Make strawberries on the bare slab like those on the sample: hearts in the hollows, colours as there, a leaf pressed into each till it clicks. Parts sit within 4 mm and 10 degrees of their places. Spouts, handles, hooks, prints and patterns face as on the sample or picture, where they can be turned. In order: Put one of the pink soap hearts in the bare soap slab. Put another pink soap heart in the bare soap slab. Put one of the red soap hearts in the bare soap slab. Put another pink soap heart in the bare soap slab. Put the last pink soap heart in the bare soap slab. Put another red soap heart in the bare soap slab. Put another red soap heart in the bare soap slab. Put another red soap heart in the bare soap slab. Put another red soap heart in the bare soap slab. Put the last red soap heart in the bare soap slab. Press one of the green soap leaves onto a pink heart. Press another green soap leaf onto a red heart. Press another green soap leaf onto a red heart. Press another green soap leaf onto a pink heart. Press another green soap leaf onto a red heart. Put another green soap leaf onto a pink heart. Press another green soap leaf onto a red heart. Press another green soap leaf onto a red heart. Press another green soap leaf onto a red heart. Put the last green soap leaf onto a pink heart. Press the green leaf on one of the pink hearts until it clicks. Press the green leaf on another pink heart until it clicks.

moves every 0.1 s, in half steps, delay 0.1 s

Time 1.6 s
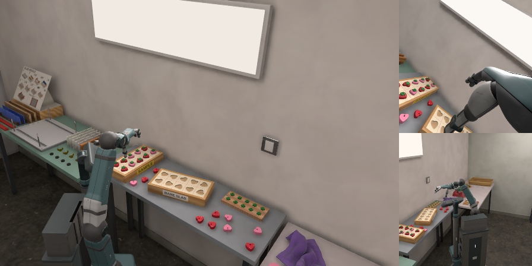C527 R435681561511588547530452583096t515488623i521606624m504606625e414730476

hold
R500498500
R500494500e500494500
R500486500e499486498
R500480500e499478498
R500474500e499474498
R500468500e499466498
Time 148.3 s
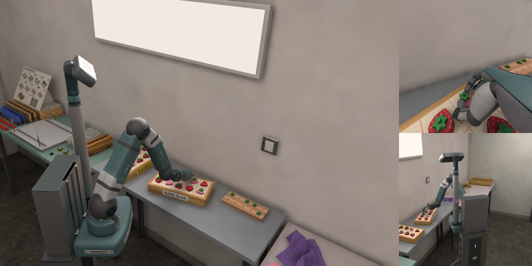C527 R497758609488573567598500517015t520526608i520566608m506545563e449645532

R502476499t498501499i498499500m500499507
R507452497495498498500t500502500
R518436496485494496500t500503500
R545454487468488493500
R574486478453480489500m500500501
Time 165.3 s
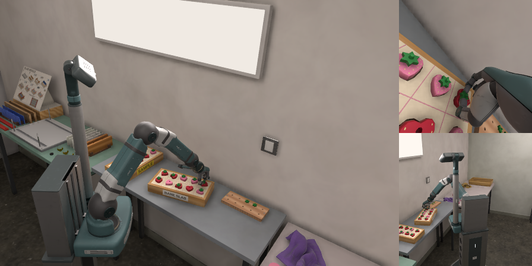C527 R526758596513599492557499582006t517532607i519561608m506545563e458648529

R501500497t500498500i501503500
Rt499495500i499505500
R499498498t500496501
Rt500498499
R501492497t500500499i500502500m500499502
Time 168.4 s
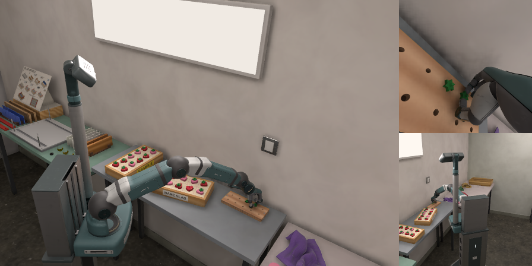C527 R596769566517597481576500565007t517531607i518562608m506544574e492683523

Rt501507496i502493496
Rt501505498i501496498m500500497
R494486501t501506498i501494498m500500497
R482462504m500500497
R452448510501498502500m500500497
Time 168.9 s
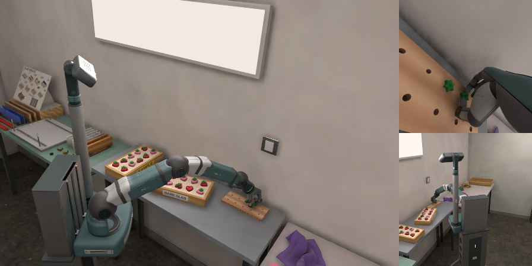C527 R595768566516597481576500565006t518531606i518561607m506544571e492682522

R409450519501496502500t500506497i501494497m500500497
R380462527504494503500i501493497m500500497
R368470530504492503500t500507496i501492496m500500497
R366476531503490505500t500508496m500500497
R366478531503490505500
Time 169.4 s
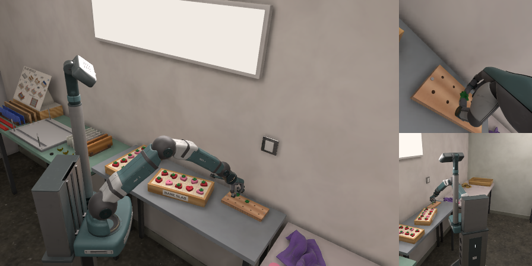C527 R568756571516597485572499569006t518531607i518561608m507544565e477660522

R366478531503490505500i502491496m500501498
R366478531503488505500
R367478533503488505500
R365478533503486505500
R365482533503484505500
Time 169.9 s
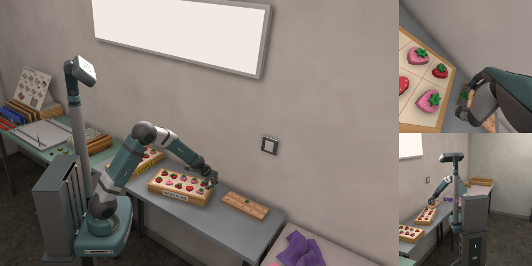C527 R537751578515598488565499576007t518532607i519561608m507545563e457643520

R370494534503484505500
R394510529502486504500
R432530519500490504500
R466534512
R486524509t500507496i501492496
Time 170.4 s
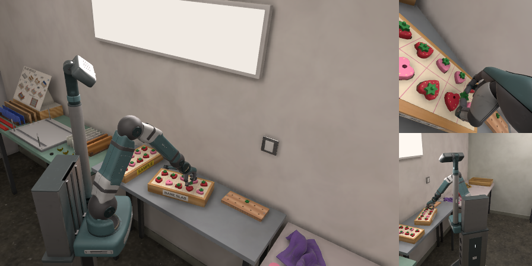C527 R508753584513599492555500584007t518532607i519561608m507545563e445637518

R495508504t500504498i500495498
R498502501t500503498i500496498
hold
hold
hold
R500504500
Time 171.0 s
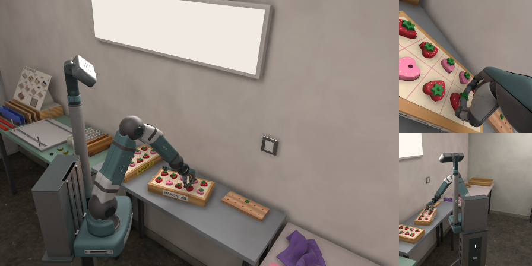C527 R507755585512599492555500584007t518532607i518561608m507545563e446638520

R500508500
R500510500
R500508500
R500506500
hold
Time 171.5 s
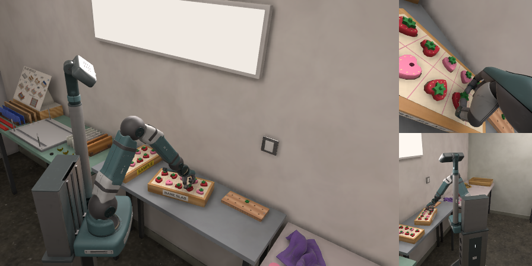C527 R507757585512599492555500584007t518532607i518561608m507545563e446639521

R500500500
hold
Rt500504498i501495497m500500501
R500502500t500506497i501492496
R500506500t500507497
R500512500m500500499
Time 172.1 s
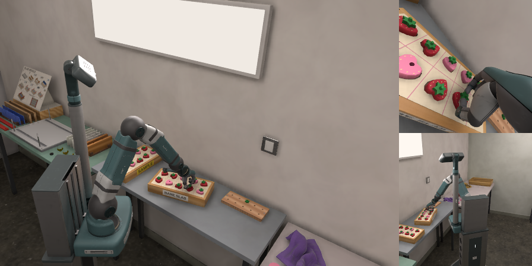C527 R507757585512599492555500584007t518532607i518561608m506545564e447639521

R500514500
R500514500500500500500t501509496i502490495
Rt501510495i502489494
Rt501512494i503487493
Rt501514493i503486492
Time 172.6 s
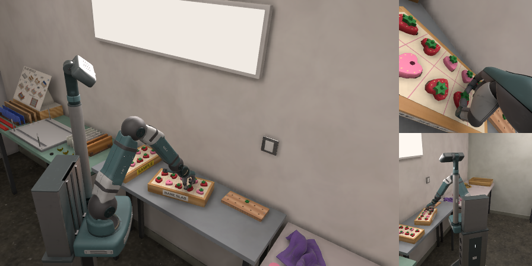C527 R507758585512599492555500584007t518532606i518561608m507545563e447639522

R500510500t501511495i502488494
R500504500t500504499i500496499
R500500500t500499500i499501500
Rt500496502i499503500
R502500499t500494501i499505499
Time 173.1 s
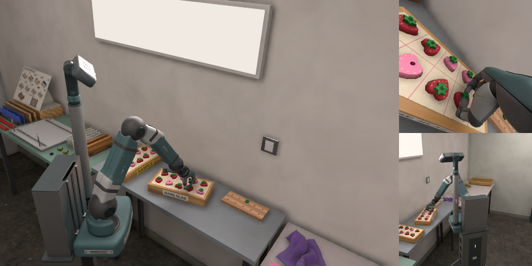C527 R507758586512599492555500584006t517532606i518561608m507545563e447639522

Ri499504500
R501496497t500496501
R499488498t500498499
R502476499t500500499i500501500m500499503
R518456496500502500500m500499506
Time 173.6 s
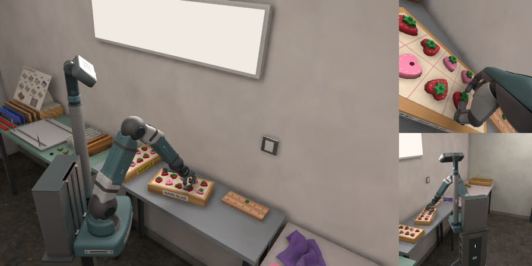C527 R507757585512599492555500584015t517526607i517566608m507545563e447639521

R543442493499506498500i500501500m500500507
R576462488499510498500m500500506
R607490482498512496500m500500506
R624514481496512497500
R625524478496512497500
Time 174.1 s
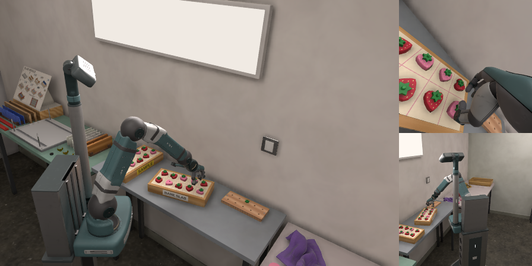C527 R518748584513599491559500581015t517526606i517567608m507544570e449639519

R622528477497512495500
R624528476499510494500
R624528476497508495500
R622530477497508495500
R622530477497508495500
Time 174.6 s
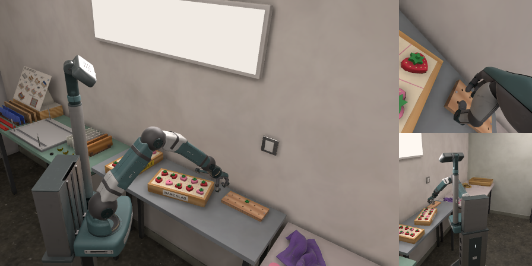C527 R554755578515598486568501573014t517526606i517567608m507544574e468652523

R620530478497506495500
R610536480497506495500
R594542484
R557542490498502496500
R522536494
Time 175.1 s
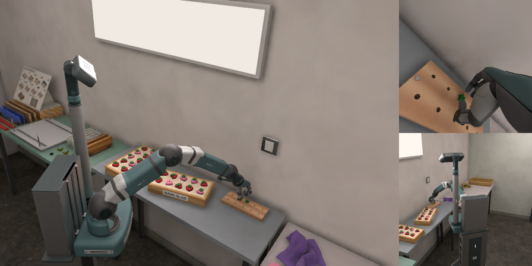C527 R583764573516597482572501569014t517526606i517567608m507544574e485672525

R504520498
hold
R500502500
hold
Rt501505500i501495500
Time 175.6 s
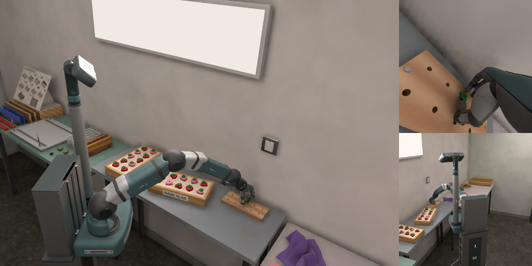C527 R586769572517597482572500569014t517526606i517567608m507544574e488677525

R500502500
R500504500i500495500
Ri500495500
Rt500497500i499500500
Rt500500499i501497499
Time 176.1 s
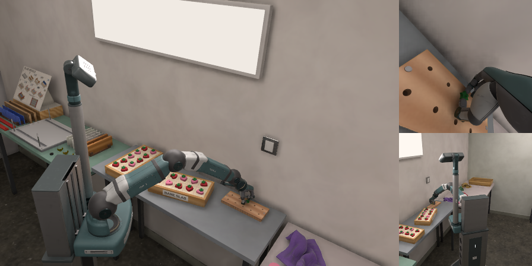C527 R586769572518597482572500569008t518530607i518562608m507544574e488677525

Rt500504498i501495497m500500497
Rt500508497i501492497
R498496501t500506498i501494498m500500497
R496472500t500503499i501496499m500500497
R486446502t500502499i501497499m500500497
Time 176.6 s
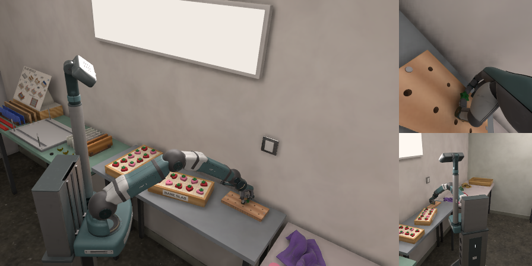C527 R586768572517597482572500569007t518531606i518560608m507544571e488677525

R450434511501496502500m500500497
R409440519501494502500m500500497
R385454524504492503500t500502498i500496498m500500497
R377472526504492503500t500503498i501495498m500500497
R373484527502490504500t500504497i501494497m500500497
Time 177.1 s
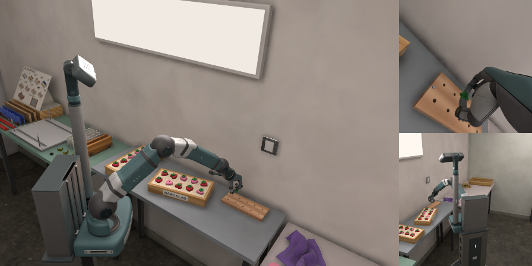C527 R570755576518597484569499572006t518531607i518561608m507544566e476659524

R372488528502488504500t500505497i501493496m500501498
R370488529503488505500t500506497i501492496m500501498
R371488531503488505500
R372490530500486504500t500506496
R371490531500484504500
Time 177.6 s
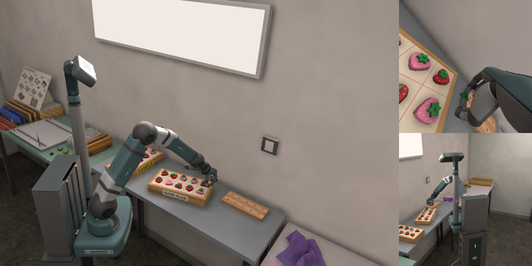C527 R533751583517598489560499580007t518531607i518561608m507545563e458644522

R371490531502482504500
R369488532502482504500
R369488532501480506500
R369492532501480506500
R372502530502480504500
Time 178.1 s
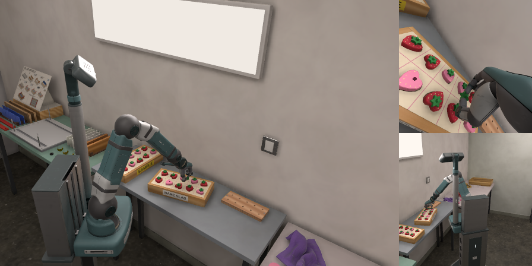C527 R500748591515599492546500589007t518532606i518561608m507545563e442636518

R385514528502480504500
R419528521500486504500
R453538513501492502500
R479530508501496502500
R491514504
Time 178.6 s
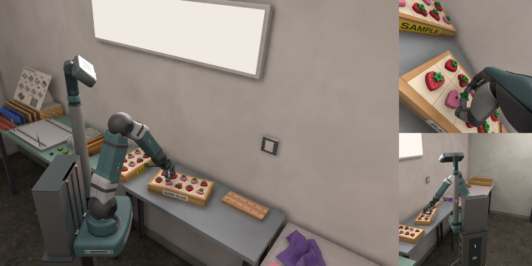C527 R479754595514599495534500594007t518532606i518561608m507545563e435635519

hold
R498502501
hold
hold
R500502500
R501506497
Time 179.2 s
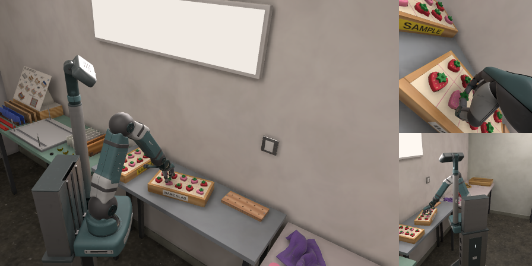C527 R479755596514599495534500594007t518532606i518561608m507545563e436635521

R501510497
R500510500
R500506500
hold
hold
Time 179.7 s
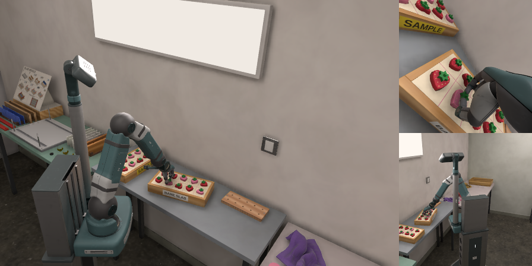C527 R479757596514599495534500594007t518532606i518561608m507545563e436636522

hold
R500504500t500510495i503487493
R500506500t500514493i503485491
R500510500i503484490
R500514500t502516491i501482489
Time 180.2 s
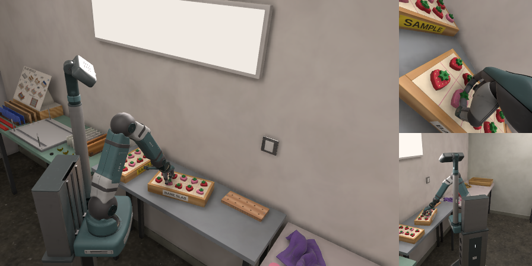C527 R479757596514599495534500594006t517532607i520561608m507545563e437636522

Ri502482490
hold
hold
R499510498498500501500
Rt502511495i503487493
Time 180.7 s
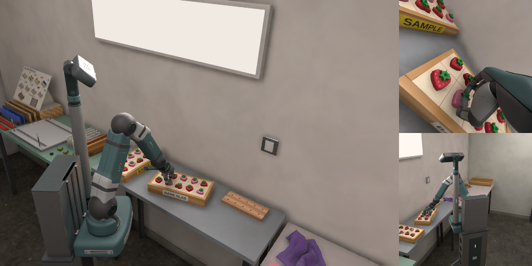C527 R479758596514599496534499594004t517533605i518560607m507545563e437637523

R500506496t501504498i501495498
R500502496t500499500i499500500
R501502497t500496500i497502500
Rt500494500i499504500
R501500497i500504500
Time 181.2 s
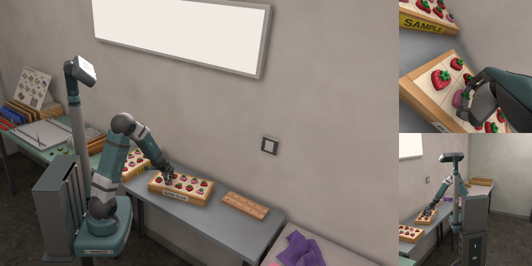C527 R478758596514599495534500594006t517532605i518561607m507545563e437636523

R501498497
R502488499t500501500i499502500
R502478499t500500501i499502500m500499505
R500470500501502502500m500499506
R500466500502506504500t501499501m500500507
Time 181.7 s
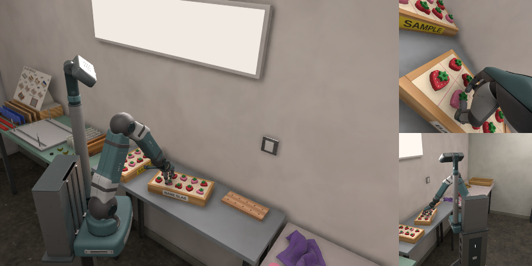C527 R479757596514599495534500594012t517528605i518565607m507545563e436636521

R500470500503510505500m500500506
R500478500503510507500m500500505
R500488500m500499504
R502496499501502502500
hold
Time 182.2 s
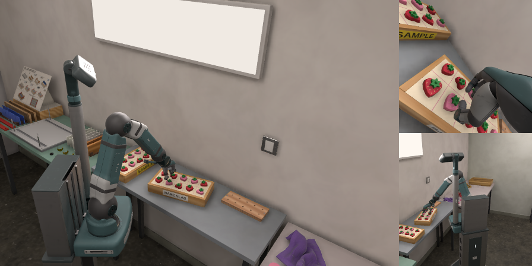C527 R478749596509599496540500592013t517527606i517567607m507544573e433634517

R500500500
R500500500501502502500t500505500i500496500
R500502500503510507500
R501504497506520513500i500496500
R503514496508526516500i500495500
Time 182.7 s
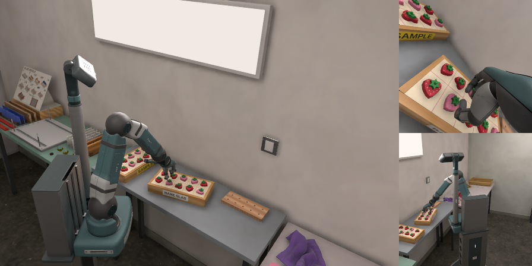C527 R478749596507600497543500590008t517530606i518564607m507543574e434634517

R504526498509524514500t500501500
R502522499506514508500t500501500i500495500
Rt500502500i500495500
Rt500503500
R500500500500500500500t500503500i500495500
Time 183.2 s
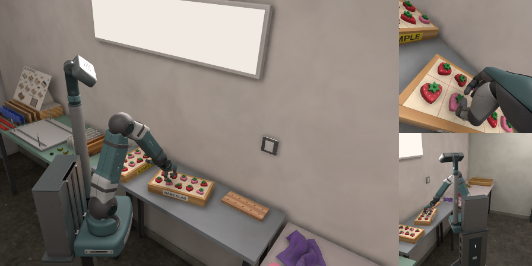C527 R479753595497600502557500582002t517533606i518558608m507543574e436635519

Rt500503500i500495500
R500502500t500503500i501495500
Rt500503500
R500502500t500503500
R500506500t500504500
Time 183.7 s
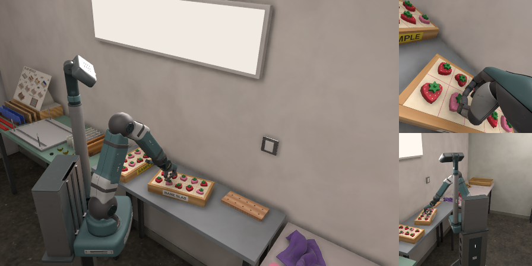C527 R478754595497600502557500582000t518537607i519551608m507543574e436635520

R500510500t500505500
R500514500t500501499i500498499
R500520500t501508495i501493496m500500498
R500520500t502514490i502487492m500500497
Rt503519488i503485490m500500497
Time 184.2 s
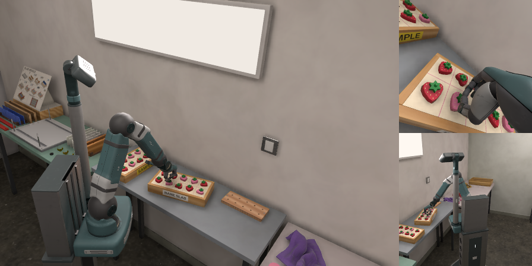C527 R479755596498600503557499582000t517538607i520550606m507543574e437635521

R499516498m500500497
Rm500500497
R499514498i503486492m500500497
R499504498
R502492499m500500497
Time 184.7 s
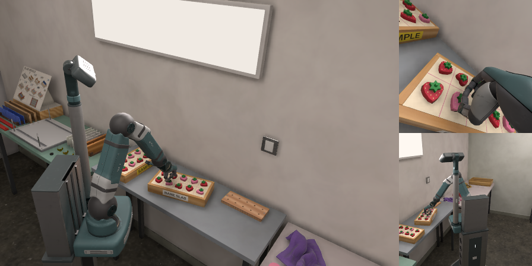C527 R478755596497600503557499582000t517538606i520549606m507543568e437636521

R517478507498502501500i503486490m500500497
R537466522500504500500m500500497
R564474540500508500500i503487490m500500497
R586490554500510500500m500501498
R576512548500508500500
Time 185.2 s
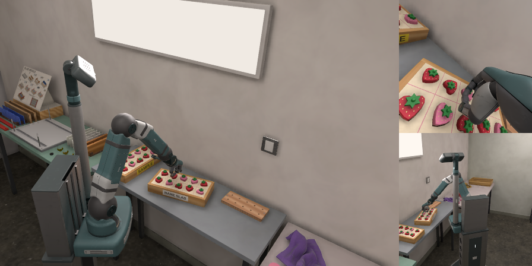C527 R488750602497600502561500580000t517540606i520549607m507543564e438636521

R550524529502506499500t503516490m500502499
R523526511
R508522503t503513492i503490492m500501498
R503520501t502508495i502494496m500501497
R499520498
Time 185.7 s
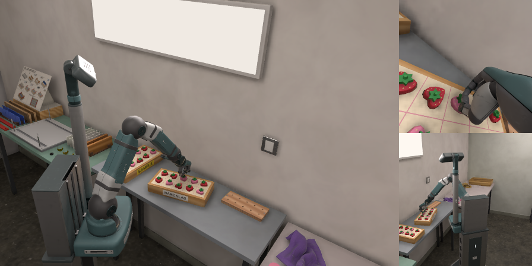C527 R497755608497600503563500577000t517541605i520549607m507545562e446642530

R499520498t503514491i503488492m499500500
Rt503516490i503487491
Rt503517491i503486491m500499502
hold
R499514498
R499506498t502509497i501494496m500500502
R501490497t499493502i498512501m500499507
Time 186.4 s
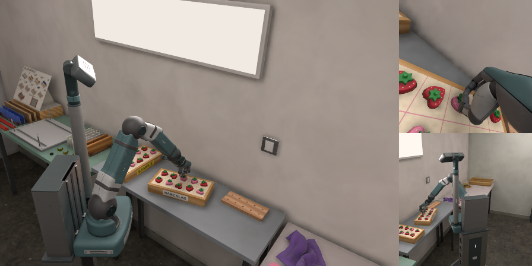C527 R498755608497600503563499577000t517541605i520550606m507545562e446643530

R506466488497500499500t499480503i497526502m500497509
R514438478t498476503i497523502m500500507
R528414458496502495500t498481501i497519501m499500506
R544404444495504494500t499490500
R539420448496502495500t501496499m500500503
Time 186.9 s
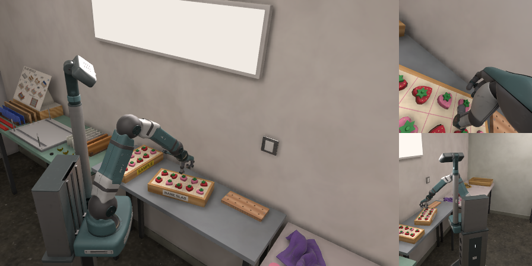C527 R502741602500600501564500577027t515518608i517576608m506544572e442638523

R527446465496502497500t501498500
R514474482
R505492493
hold
hold
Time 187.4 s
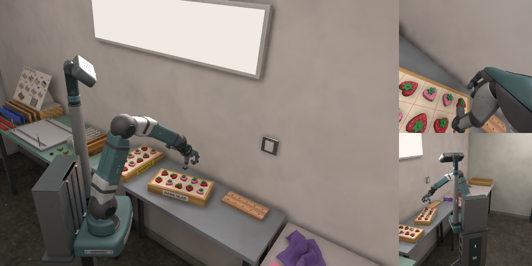C527 R507731595502600499565500576031t516515608i516578608m506544574e439634515

R502500499
hold
hold
hold
hold
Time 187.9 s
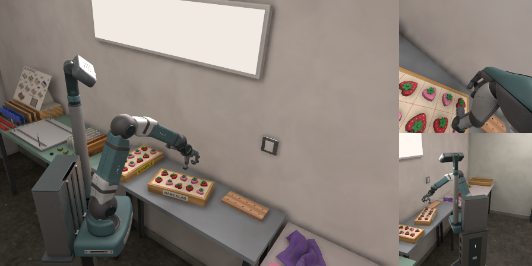C527 R507731595502600499565500576031t516515608i516578608m506544574e439634515

hold
hold
hold
hold
hold
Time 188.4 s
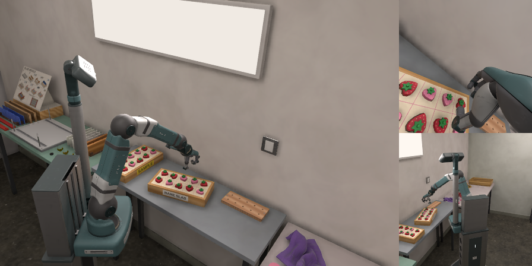C527 R507731595502600499565500576031t516515608i516578608m506544574e439634515

done
